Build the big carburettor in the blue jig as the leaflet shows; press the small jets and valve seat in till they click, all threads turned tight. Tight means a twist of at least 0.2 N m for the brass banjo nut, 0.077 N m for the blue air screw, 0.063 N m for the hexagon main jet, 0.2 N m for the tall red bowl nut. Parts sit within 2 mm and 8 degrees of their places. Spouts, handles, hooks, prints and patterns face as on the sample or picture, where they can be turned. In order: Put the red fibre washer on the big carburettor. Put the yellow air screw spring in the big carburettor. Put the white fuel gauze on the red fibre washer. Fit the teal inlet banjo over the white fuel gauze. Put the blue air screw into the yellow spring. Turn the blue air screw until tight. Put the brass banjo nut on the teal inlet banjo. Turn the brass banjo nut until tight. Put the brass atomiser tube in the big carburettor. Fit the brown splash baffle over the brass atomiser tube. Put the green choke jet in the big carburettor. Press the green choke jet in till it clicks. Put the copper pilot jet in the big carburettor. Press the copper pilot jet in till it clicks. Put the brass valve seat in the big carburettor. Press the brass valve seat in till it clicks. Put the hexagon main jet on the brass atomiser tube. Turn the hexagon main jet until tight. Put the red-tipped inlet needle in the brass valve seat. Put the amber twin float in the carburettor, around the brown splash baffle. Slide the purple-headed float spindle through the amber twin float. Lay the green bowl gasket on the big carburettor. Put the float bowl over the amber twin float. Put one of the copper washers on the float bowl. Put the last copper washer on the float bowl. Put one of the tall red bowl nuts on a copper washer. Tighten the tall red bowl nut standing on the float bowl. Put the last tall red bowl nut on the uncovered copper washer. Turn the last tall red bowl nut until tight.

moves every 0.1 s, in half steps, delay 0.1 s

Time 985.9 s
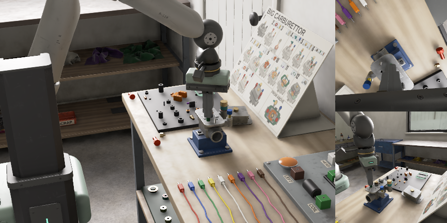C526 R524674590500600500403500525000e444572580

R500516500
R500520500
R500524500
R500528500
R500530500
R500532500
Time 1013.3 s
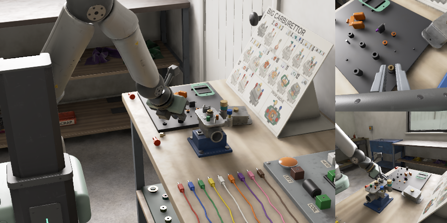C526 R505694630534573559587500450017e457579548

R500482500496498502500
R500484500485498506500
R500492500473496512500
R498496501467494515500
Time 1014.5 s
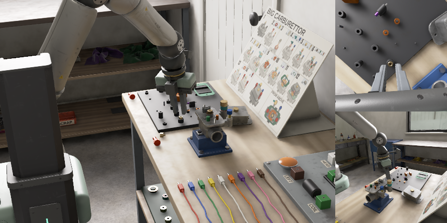C526 R505690629509599508592495461017e455576566

R500498500466496513500
R499496498465496514500
R497496499465494514500
R499498498466494513500
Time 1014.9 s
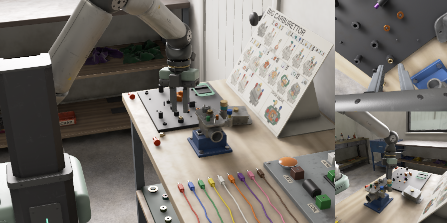C526 R505689629498598482594496466026e463582574

R499498498466494513500
R502498499466494513500
R500498500466494513500
R499498498466494513500
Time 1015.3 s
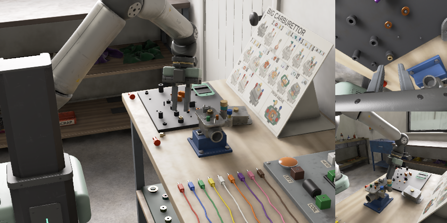C526 R505688629490590458596497471026e471589584

R499498498466496513500e530544543
R499504498473498510500
R499510498483498507500
hold
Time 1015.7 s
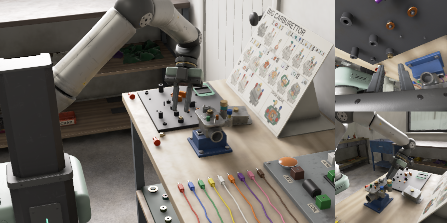C526 R505688629484578439597500474026e477598594

hold
R500500500
hold
R500504500
R500512500
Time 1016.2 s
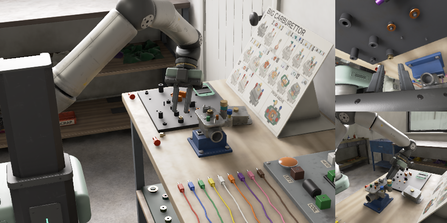C526 R505689629483577438597500474026e478600595

R502520499
R502518499
R500512500
R500506500
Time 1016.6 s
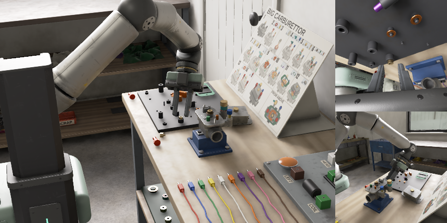C526 R505692629483577438597500474026e479601596

hold
R500500500500498500496
hold
R500500500500500500496
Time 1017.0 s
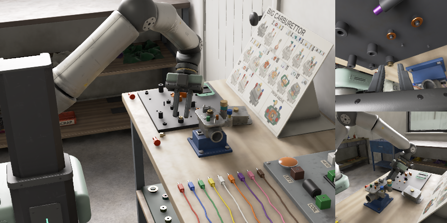C526 R505693629484577438597500475022e479601596

R500500500
R500500500500500500496
hold
R500500500500500500496
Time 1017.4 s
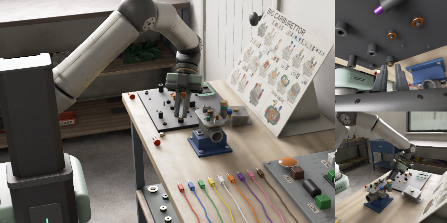C526 R505693629484577438597500475014e479601596

hold
R500500500500500500497
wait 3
R500484500
R502466499500498500500
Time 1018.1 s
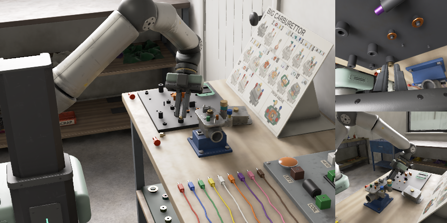C526 R505693629484577438597500475010e478601596

R506448490500490500500
R514438479500482500500e477466474
R528432458500474500500e474458459
R541430437500468500500e467452450
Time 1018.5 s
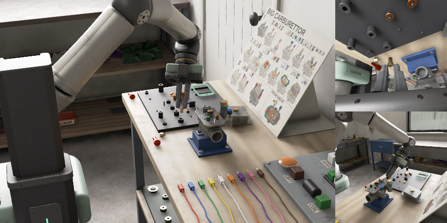C526 R506683626489577437598500482010e475596593

R549434426500466500500e462450445
R552442423500464500500e460456446
R554454422498466501500e462462450
R548468429499470498500e468470456
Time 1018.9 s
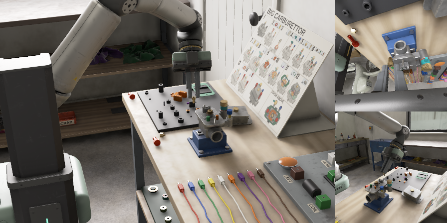C526 R516669611505577436600500508010e467585581

R535496450499478498500
R518520470500484500500
R510528488500490500500
R503524496
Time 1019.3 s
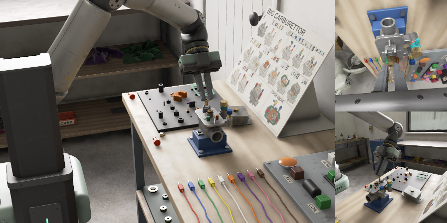C526 R524667600516577438597500526010e463581574

hold
R500504500
R500500500
hold
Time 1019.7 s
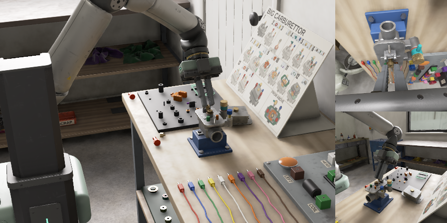C526 R524670599518577438596500527010e463582574

hold
R500506500
R500510500
R500508500
R500506500
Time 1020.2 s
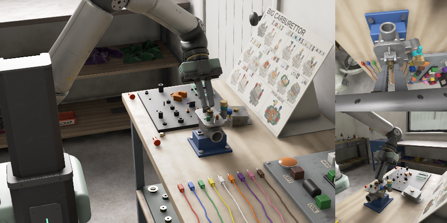C526 R524671599517577438596500527010e464582575

R500506500
R500504500
R500504500
R500506500
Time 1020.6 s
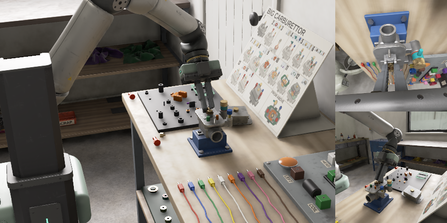C526 R524672599518577438596500527010e464582575

hold
R500504500
hold
hold
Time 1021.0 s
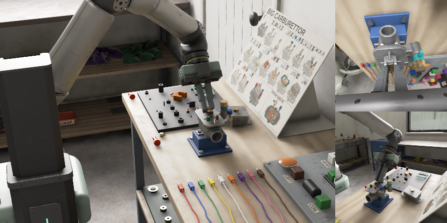C526 R524673599518577438596500527010e465583575

hold
R500498500500500500506
hold
R500498500
